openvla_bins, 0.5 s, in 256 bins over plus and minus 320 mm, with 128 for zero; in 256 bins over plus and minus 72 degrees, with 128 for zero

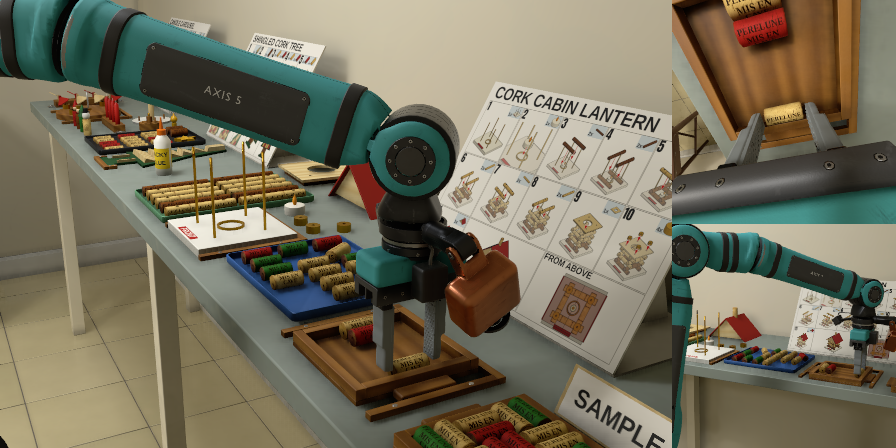R 79 139 856, 0 95 31, 89 -15 44, 50. Camera 431, 0 -95 -31

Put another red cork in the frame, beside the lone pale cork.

127 120 128 128 128 128 116
